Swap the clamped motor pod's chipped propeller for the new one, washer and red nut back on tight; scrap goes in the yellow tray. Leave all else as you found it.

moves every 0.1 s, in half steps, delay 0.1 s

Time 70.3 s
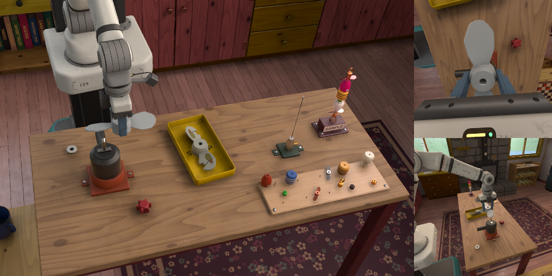C547 R451741482500600500528500404051e429650566

R454514476
R480512486
R496506494
hold
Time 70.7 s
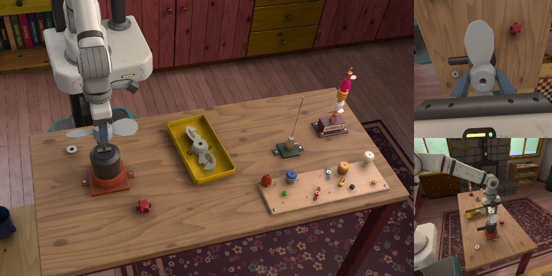C547 R444742478500600500528500404051e427651564

hold
R503514499
R503526499
R503532499
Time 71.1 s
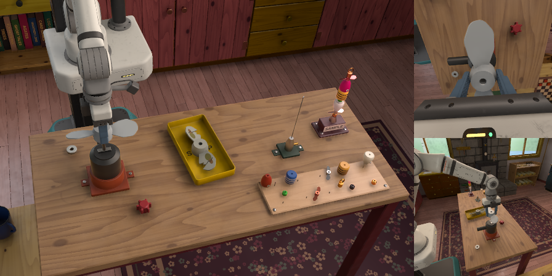C547 R444745478500600500528500404051e427652564

R503530499
R502520501
R503510499500498500500
hold
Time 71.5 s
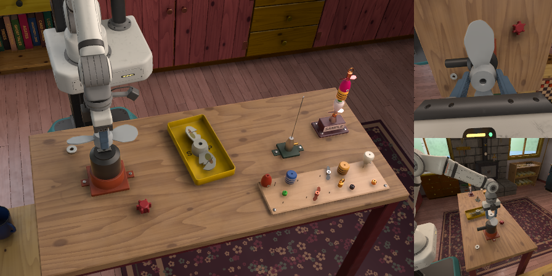C547 R444748478500600500529500404051e427652562

hold
R503520499
R503538499
R503544499
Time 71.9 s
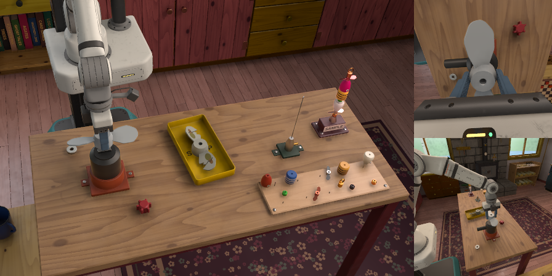C547 R444752479500600500529500404051e427653561

R503538497
R503532497
R503526497
R503516499
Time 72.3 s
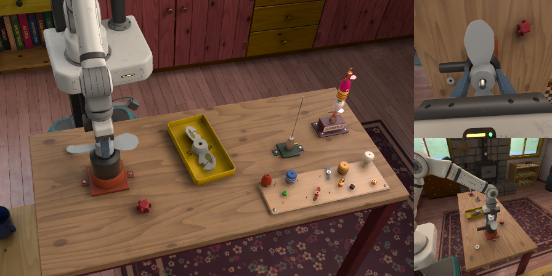C547 R444758479500600500529500404051e428655559

hold
hold
R503506497
R503508497
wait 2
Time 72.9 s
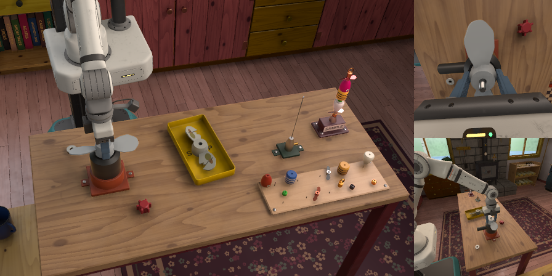C547 R444759479500600500529500404051e428655558

R503508497500500500513
hold
hold
hold
hold
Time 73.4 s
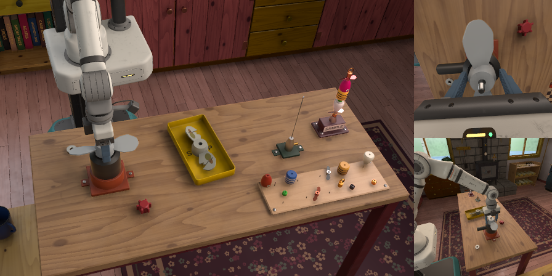C547 R444759478500600500529500404064e428655558

hold
R503490499
R502464501
R501440503500500500482
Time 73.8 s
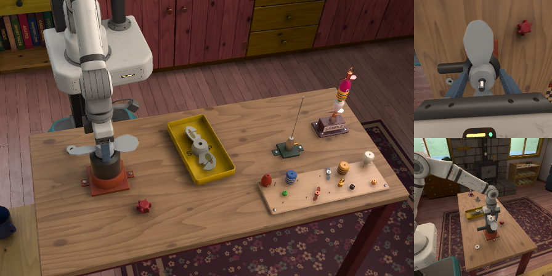C547 R444756478500600500529500404064e428654560

R495430507
R480442518
R458466537502498501500
R440496554502496501500
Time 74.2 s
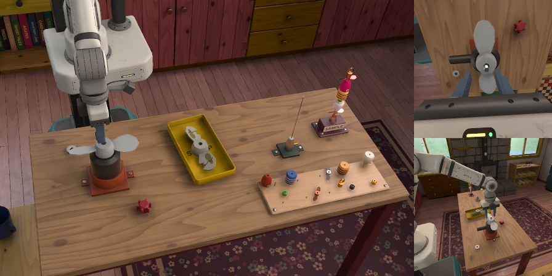C547 R439743483500600500529500404046e424649568

R431526561499496502500
R431550563499496502500
R435566558
R442578550502496501500
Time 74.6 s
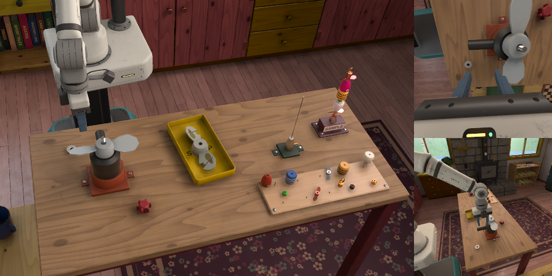C547 R424752496500600500532500405046e419645576

R452590541502496501500
R464598533499496502500
R474604524499496502500
R483596515
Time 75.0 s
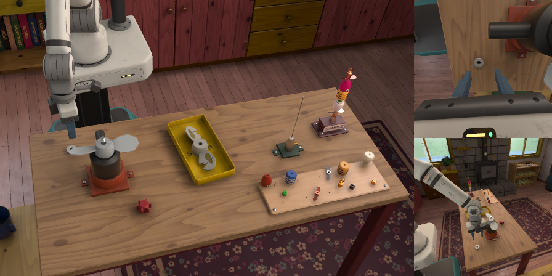C547 R415772504500600500535500406046e416647571

R493578508502498501500
R499550502500498500500
R502522501
hold
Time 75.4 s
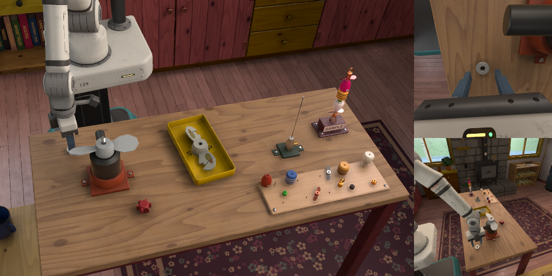C547 R414783505501600500536500407046e416651563

hold
hold
R505518498
R504532500
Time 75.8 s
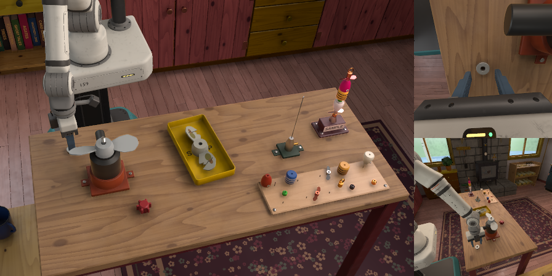C547 R414784505501600500536500407046e416651563

R504536500
R504530500
R503524499
R503520499
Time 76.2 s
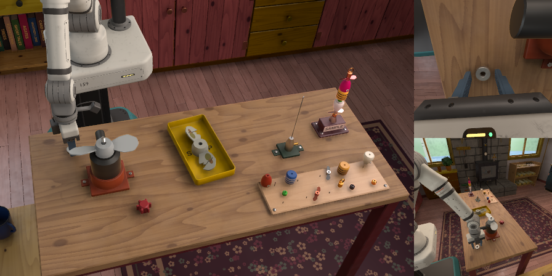C547 R414790505501600500536500407046e416654558

R503512499
hold
hold
R503502499499500502460
R503504499499500502460
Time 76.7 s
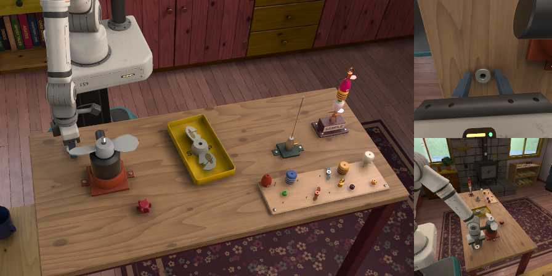C547 R414791505500600500536500407046e416654557

R503504499502500501460
R503502499502500501460
R503502499500500500467
hold
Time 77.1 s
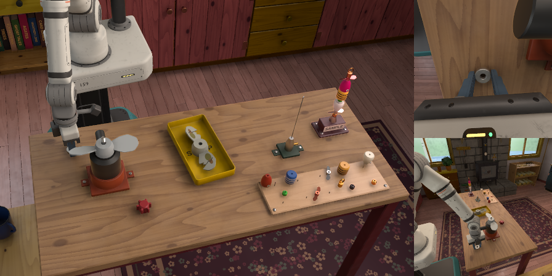C547 R414791505500600500536500407031e416655557

hold
hold
hold
hold
R506474496
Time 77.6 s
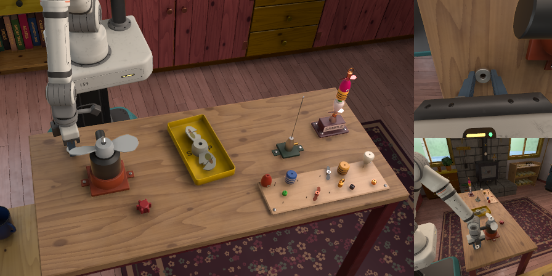C547 R414791505500600500536500407030e416654557

R511444494
R524418483
R537408471
R547406460
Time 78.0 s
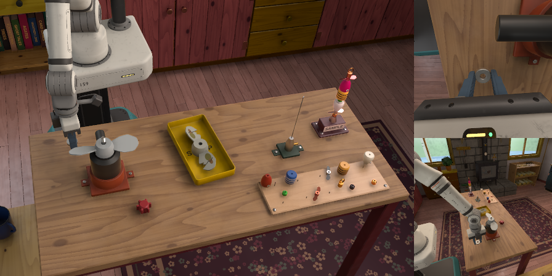C547 R418775502500600500536500407030e418649567

R553408458
R554412454
R557416451
R561420448
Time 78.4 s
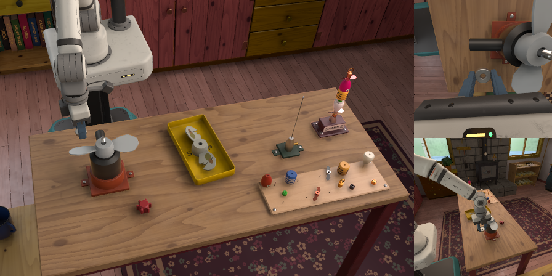C547 R429755492500600500536500407030e421647571

R563426447
R563440447
R558458450
R542490463
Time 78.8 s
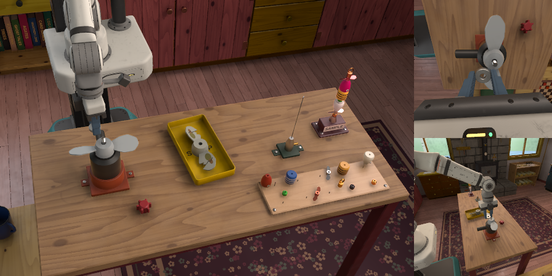C547 R441741481500600500536500407030e425650567

R526516478
R513520490
hold
hold
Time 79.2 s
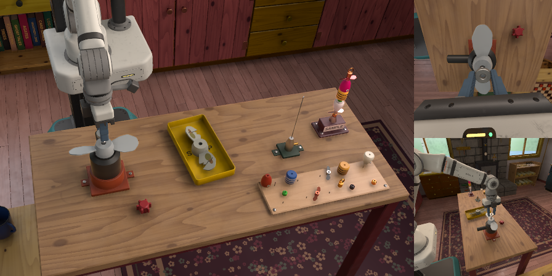C547 R444743478500600500536500407030e427651564

hold
R503516499
R502528501
R502532501
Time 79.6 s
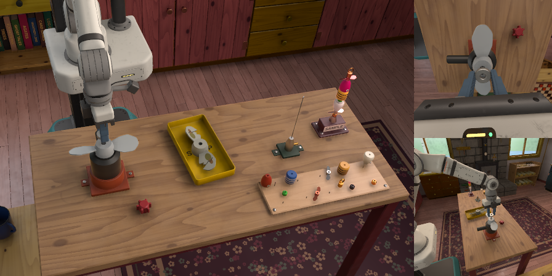C547 R444746478500600500536500407030e427652563

R503532499
R503530499
R503526499
R503516499
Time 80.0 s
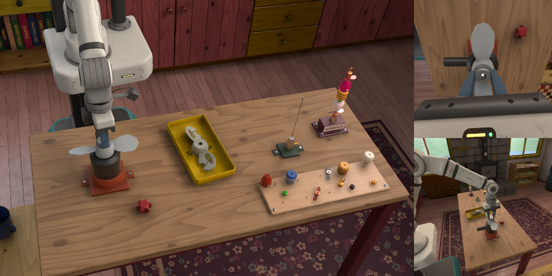C547 R444751479500600500536500407030e427653561

hold
hold
R503506497500500500517
hold
hold
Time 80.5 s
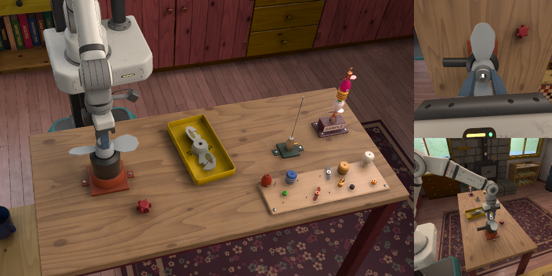C547 R444752479500600500536500407031e427653561

hold
hold
hold
R504492500500500500507
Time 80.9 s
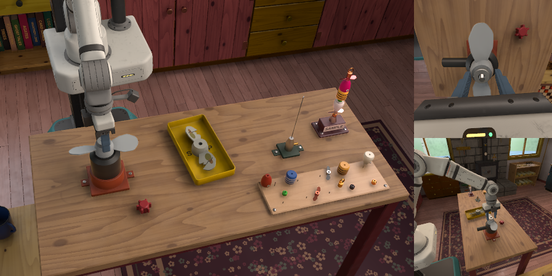C547 R444752478500600500536500407047e427653561

R505470498
R518456488500502500500
R535460471
R555484453502502501500
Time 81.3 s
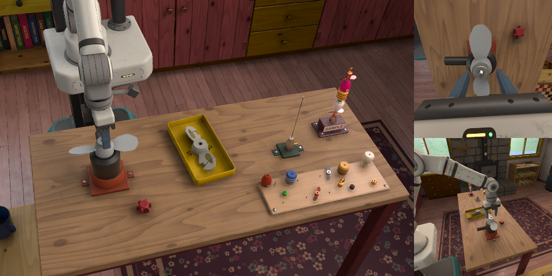C547 R446745477500600500535500406054e428653561

R569512439502504501500
R575538434500504500500
R574556436500504500500
R565572443500504500500
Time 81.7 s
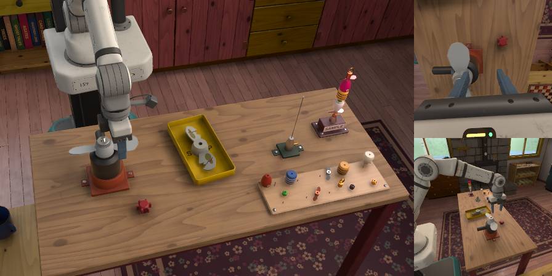C547 R460748464500600501533501406054e437664548

R555584451498504499500
R545594462498504499500
R534600472498504499500
R521594480500504500500
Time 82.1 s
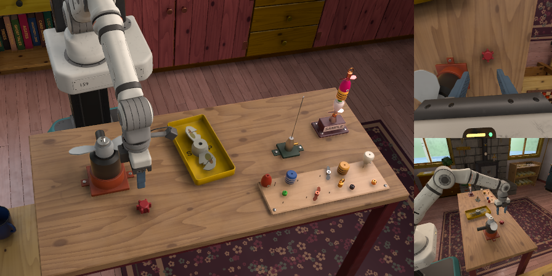C547 R470765455500600500530501405054e444678537

R511574489
R506548496500502500500
hold
hold
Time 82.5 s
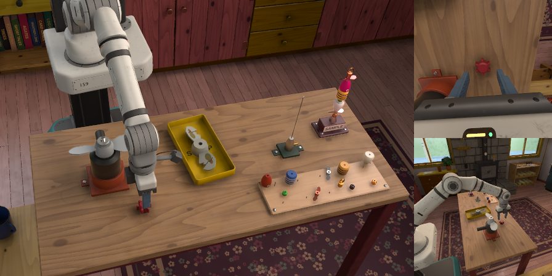C547 R472778453500600501529501404054e445683533

hold
hold
R503524499
R502544501500502500500
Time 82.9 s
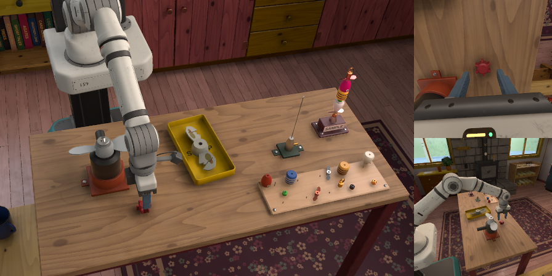C547 R472778453500600500529500404054e445684533

R502554501
R501550498
R501538498
R503528499
